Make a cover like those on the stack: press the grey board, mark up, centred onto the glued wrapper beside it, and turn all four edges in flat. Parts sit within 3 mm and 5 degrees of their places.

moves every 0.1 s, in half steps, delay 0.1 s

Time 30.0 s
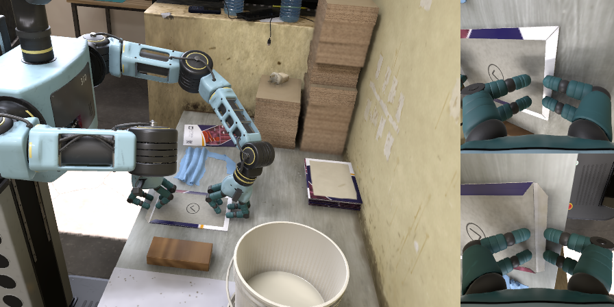C532 R460695476520598497403521510016t519484609i519516609m481516609r481484609e471607413 L507693470464593504593536490015t517515609i519484609m481484609r481515609e483611522

R512490500i500499500 Lt501509506
R513488499501500497500m500498500 Lr500508505
R516490499500500496500
R519490497500500488500i500497499 Lr500508505
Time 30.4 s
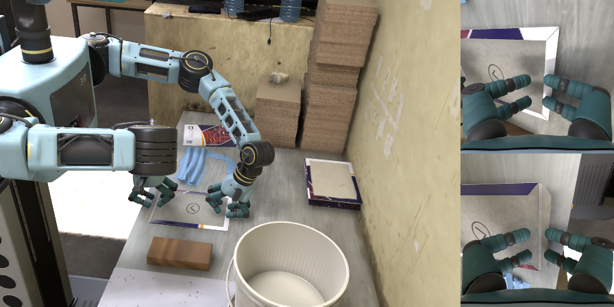C532 R461693476521598498403521510018t519484609i519518610m481518610r481484609e471606412 L507693471464593504593536490015t520515609i519484609m481484609r481516609e483611522

R522496498497500485500m500496499
R519506497497500481500i500497499
R513514499499500479500i500498499 Lt498509505
R506516498499500479500i500500499
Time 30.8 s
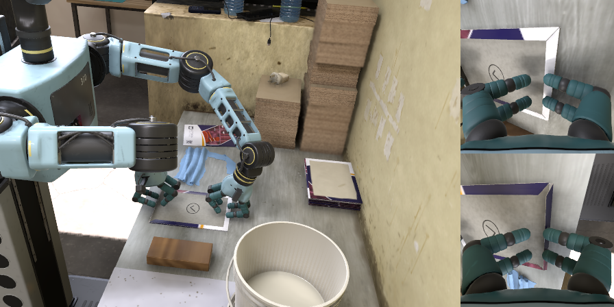C532 R464693475528596497405528510015t519484609i519515609m481514609r481484609e471605413 L507693471464593505593536490015t520515609i519484609m481484609r481516609e484611522

R504516500500500481500i500501500e495520518
R504514500e497524507
R506512498m500502501e498528497
R511510498i500503503m500503502e500518493 L496516500
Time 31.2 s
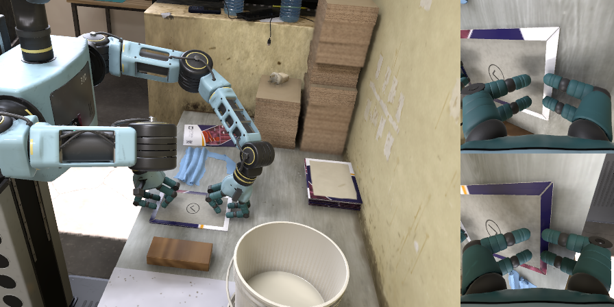C532 R465694475536593496407537510013t519484609i519513607m481512607r481484609e471606415 L507693471464593505593536491015t521515609i519484609m481484609r481516609e484611522

R515508497499502498500i500504504m500504503e500514493 L494514502
R518506498i500505505m500505504 L491514501r500508504
R519504497m500505505 L489514502r500507504
R517502496i500505506m500506505 L489512502
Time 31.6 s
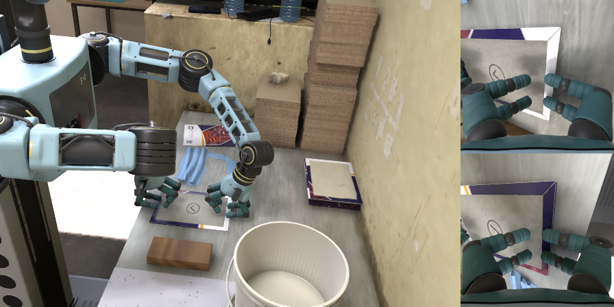C532 R466694475537593496408537510013t519484609i519514606m481513607r481484609e471609414 L507693471464593504593536490016t520517609i519484609m481484609r481517610e484610522

R512500497i500505506 L489508502t499508505
R509496496 L491502501t499507505r500505504
R506490498i500505505m500505505 L491496501499500503500t499500501i500502499m500502499r500499500
R503482498500500500500m500504504 L494488502498500501500t501496498i500505497m500505497r500493496
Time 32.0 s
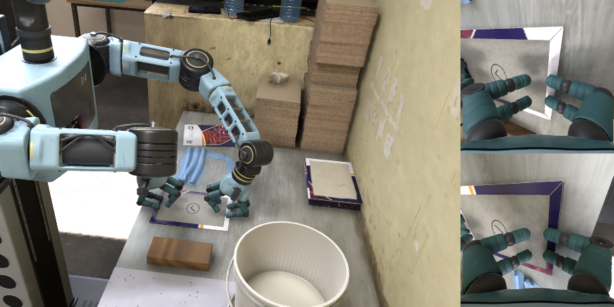C532 R468693475537593496408537510016t519484609i519516610m481516609r481484609e471608414 L506693471464593504593536490019t517519610i519484609m481484609r481519611e484610523

R500476500499500503500 L496480500499500498500t502493495i500508495m500508495r500490493
R497478499i500502501m500501501 L497478499t501498499i500498501m500498501r500498499
Ri500498498m500497498 Li500496502
Ri500497497m500497497 L497492499m500495503
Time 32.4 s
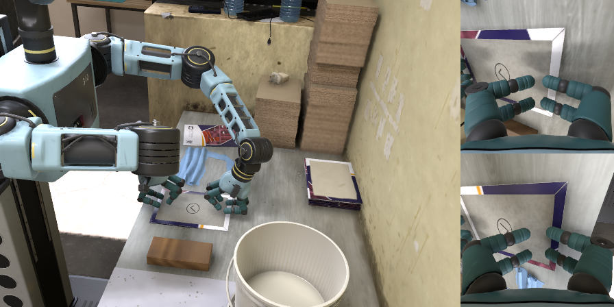C532 R468690475536593495407536510019t519484609i519519613m481519612r481484609e471607413 L506690471464593504593536490010t519514608i519488607m481488607r481513607e484608525

Ri500497497m500497497
Ri500498498
hold
R497496499t500494500i500505500m500505500r500494500 L497496499t500506500i500494500m500494500r500506500
R497482499502500503500t500485506i500515506m500515506r500484506 L497482499500500496500t500515506i500484506m500484506r500516506
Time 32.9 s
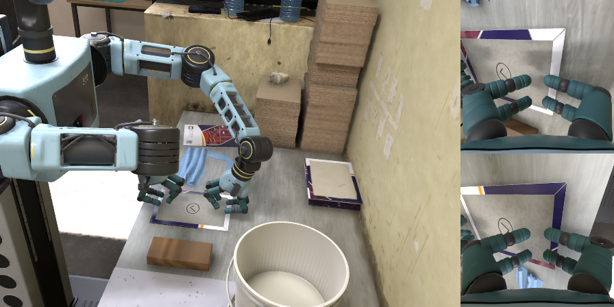C532 R468690475536593495407536510016t519484609i519516610m481516609r481484609e471606412 L506690471464593504593536490015t519516609i519485609m481485609r481515609e484608525

R499462498503500508500t500477516i500527520m500527520r500473520 L497462502499500491500t500524516i500473520m500473520r500527520
R500436493503500515500t500467520i500534520m500534520r500466520 L497436507499500487500t500533521i500466521m500466521r500534521
R503416486503500519500t500468514i500533514m500533514r500467514 L496416512498500482500t500536514i500467515m500467515r500533515
R503396475503498524500m500522506 L494394523498500478500e486418559
